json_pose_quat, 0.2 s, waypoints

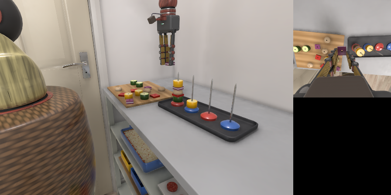R 598 -66 184, 2 1 -100, -24 -97 -1, 30. Camera -20 -510 279, 69 65 -33, 68 -74 -3
{"arm": {"position": [0.598, -0.066, 0.184], "rotation": [0.004, -0.993, 0.120, -0.009], "gripper": 0.030}}

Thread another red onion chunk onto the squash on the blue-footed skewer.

{"arm": {"position": [0.573, -0.120, 0.189], "rotation": [0.002, -0.994, 0.111, -0.002], "gripper": 0.026}}
